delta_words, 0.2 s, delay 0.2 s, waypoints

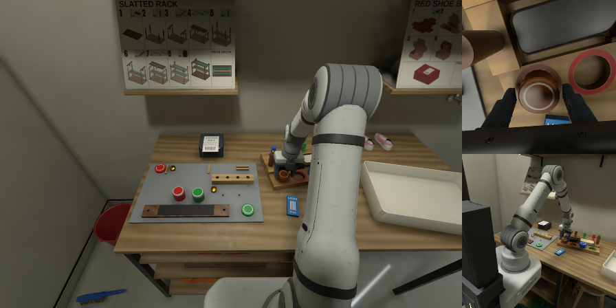R 231 671 568, 0 100 0, 100 0 2, 61. Base. Head 0 44. Camera 733, 0 69 72, 100 0 0

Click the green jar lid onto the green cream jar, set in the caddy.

R left 1 up 10 near 1 tipaway 0 B501500500
